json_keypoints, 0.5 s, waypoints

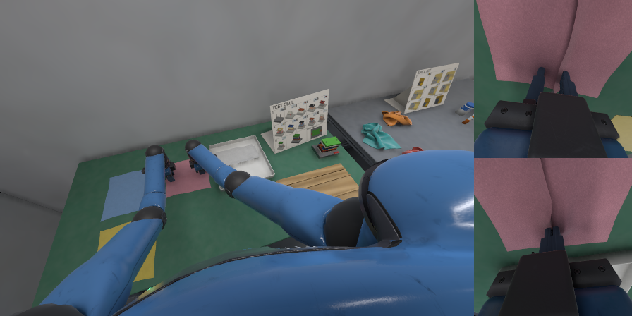R 609 33 818, 0 0 -100, 100 0 0, 2. L 625 204 818, 0 1 -100, -100 0 0, 30. Base. Head -17 54. Camera 100 -21 1613, 55 -17 -81, -30 -95 0
{"right": {"points": [608.2, 33.5, 938.2, 597.7, 33.5, 818.1, 619.9, 33.5, 818.2]}, "left": {"points": [625.4, 203.8, 938.4, 600.1, 204.6, 818.5, 650.4, 204.3, 818.4]}, "base": [0.0, 0.0, 0.000], "head": [-0.302, 0.951]}

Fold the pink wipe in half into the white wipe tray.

{"right": {"points": [608.0, 33.4, 938.2, 598.6, 33.4, 818.2, 618.6, 33.4, 818.3]}, "left": {"points": [625.8, 203.7, 931.9, 600.7, 204.5, 811.9, 651.1, 204.3, 812.0]}, "base": [0.0, 0.1, 0.000], "head": [-0.303, 0.951]}
